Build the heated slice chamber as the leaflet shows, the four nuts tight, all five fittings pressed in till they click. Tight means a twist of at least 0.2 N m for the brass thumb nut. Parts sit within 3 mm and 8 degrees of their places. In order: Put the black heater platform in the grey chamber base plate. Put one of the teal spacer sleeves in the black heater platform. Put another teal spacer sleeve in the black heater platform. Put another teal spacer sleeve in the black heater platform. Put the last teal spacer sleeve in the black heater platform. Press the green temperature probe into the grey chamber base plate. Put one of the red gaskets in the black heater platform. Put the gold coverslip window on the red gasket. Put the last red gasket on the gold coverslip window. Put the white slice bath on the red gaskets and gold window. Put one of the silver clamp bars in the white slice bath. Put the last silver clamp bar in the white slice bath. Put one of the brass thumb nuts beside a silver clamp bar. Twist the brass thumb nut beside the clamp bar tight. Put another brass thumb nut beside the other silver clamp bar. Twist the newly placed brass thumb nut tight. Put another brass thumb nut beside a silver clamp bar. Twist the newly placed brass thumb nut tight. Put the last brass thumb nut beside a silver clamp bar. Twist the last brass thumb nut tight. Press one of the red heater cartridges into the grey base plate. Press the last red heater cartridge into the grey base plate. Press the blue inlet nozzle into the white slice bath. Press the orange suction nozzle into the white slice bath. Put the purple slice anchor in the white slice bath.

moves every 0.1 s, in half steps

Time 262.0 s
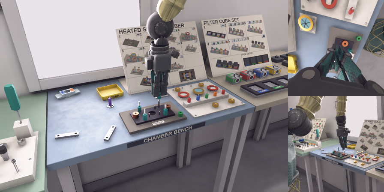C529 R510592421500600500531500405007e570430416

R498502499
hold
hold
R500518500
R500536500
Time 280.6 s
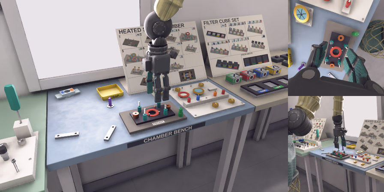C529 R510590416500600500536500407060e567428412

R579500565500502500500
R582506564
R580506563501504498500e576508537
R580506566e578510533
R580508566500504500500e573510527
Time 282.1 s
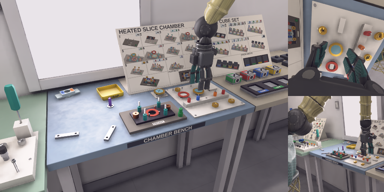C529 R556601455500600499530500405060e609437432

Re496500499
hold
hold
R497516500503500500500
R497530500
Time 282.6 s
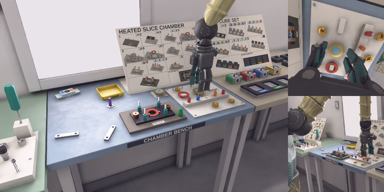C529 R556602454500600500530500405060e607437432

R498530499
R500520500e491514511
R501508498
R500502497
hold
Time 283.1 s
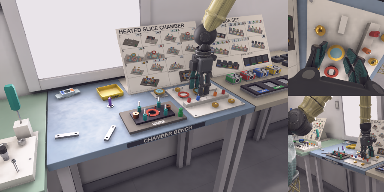C529 R556607454500600501530501405060e603440434

R500500500500500500460
R500498500500500500460
R500498500500500500460
R500498497500500500460
R500500497500500500490
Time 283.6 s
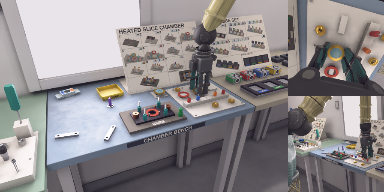C529 R556607454500600501530501405046e603440434

R500500500500500500490
R500498500500500500490
hold
hold
hold
hold
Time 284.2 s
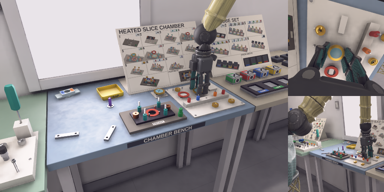C529 R556607454500600501530501405046e603440434

R498478499
R494458495
R476452479500498500500
R454460461500496500500
R434470448
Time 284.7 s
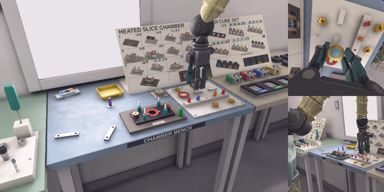C529 R549597449500600501532501405046e604434429

R423478439500498500500e440480476
R421482435500498500500
R424484435499496502500
R422486434
R421486435499498502500
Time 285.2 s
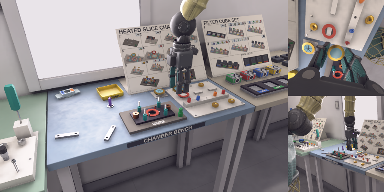C529 R528593432500600501534501406046e585429421

R421484435500498500500
R421484435e446496475
R421486435499496502500e450500479
R424492438e446502475
R437510448e440510479
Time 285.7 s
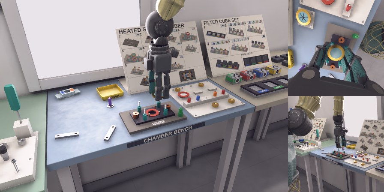C529 R508590415500600501536501407046e568427412

R453528460497498500500e439520487
R475538480e447524496
R494540495e460522502
R501530498e476518504
R500518500e486510502
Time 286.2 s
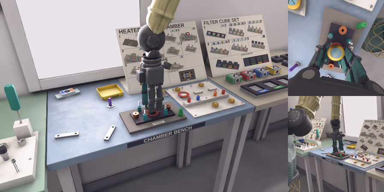C529 R503599411500600500537500407046e555432410

Re493504499
hold
hold
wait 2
R501506498
R503512500
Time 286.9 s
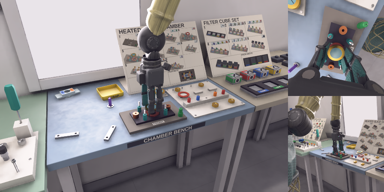C529 R503601411500600500537500407046e554433410

R503518500
R500518500
R500516500
R500512500500500500510
hold
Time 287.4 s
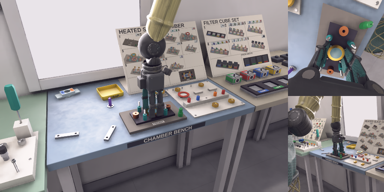C529 R504605411500600500537500407046e550436410

hold
hold
hold
hold
R498474499
R500450500
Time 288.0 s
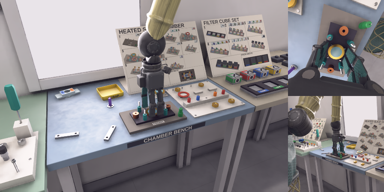C529 R503602411500600500537500407056e552435410

R508430503500494500500e574464510
R516428512500486500504e591468521
R534452534500476500500
R555484553500466500500
R562504564498462499500
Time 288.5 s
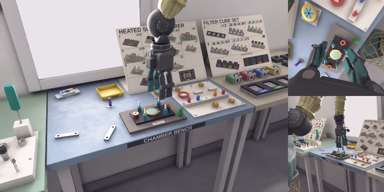C529 R512590419499600500555500417060e574429417

R563508565498460499500
R562510564501460498500
R563510562503462500500e587528545
R560510563503462500500e591532543
R562512564500462500500e589534539
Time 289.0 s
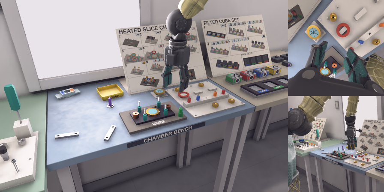C529 R529592437499600500582500442060e599438432

R560516560501464498500e576534532
R552522551501466498500e562534528
R532528533501472498500e531530522
R516532518501480498500
R505526507501490498500
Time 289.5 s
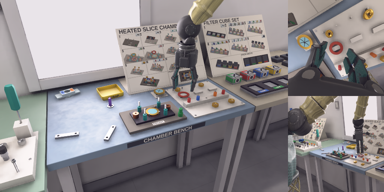C529 R538600447500600500594500465060e613447439

R502516501
hold
hold
R498500499
hold
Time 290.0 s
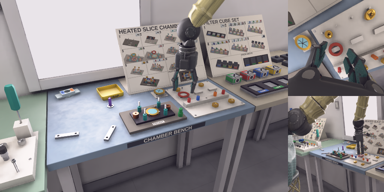C529 R538601447500600500594500465060e611447440

R498502499
R498514499
R498528499502498501500
R500530500
R500522500
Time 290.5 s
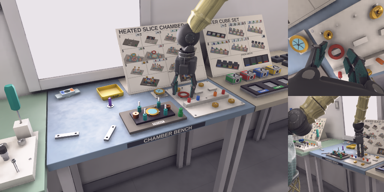C529 R538607447500600500594500466060e607449441

hold
hold
R500498497500500500460
R500500497500500500460
R500500500500500500460
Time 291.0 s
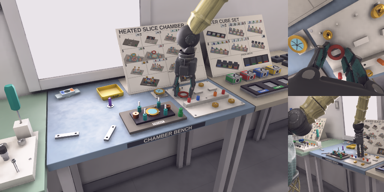C529 R538607447500600500594500466048e606450441

R500500500500500500490
R500500500500500500490
R498500499500500500490
Re503504502
hold
hold
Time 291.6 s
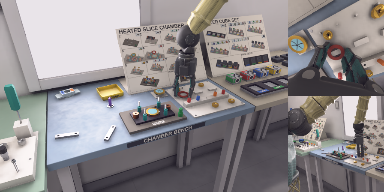C529 R538607447500600500594500466047e607450442

hold
hold
R500478500
R498456496500504500500
R485446480500516500500
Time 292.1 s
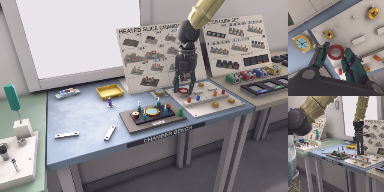C529 R538603447499600500594501465047e610448440

R466450463500530500500e475460470
R447462448501536498500e445460467
R439474439500538500500e423462465
R438482436499538502500e416466462
R437482435499538502500e418468458
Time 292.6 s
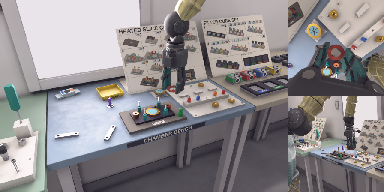C529 R523593432500600501575501434047e594437430

R438484433497540500500
R437482435497540500500
R437486435499538502500
R438490436500536500500
R448510446500534500500
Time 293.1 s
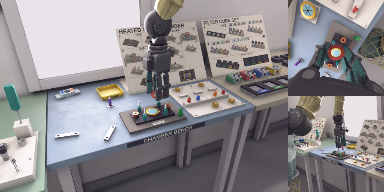C529 R508590416500600501550500414047e571429416

R460532461499530502500
R479544481499518502500e443520488
R495542493
R503530500
R503516500
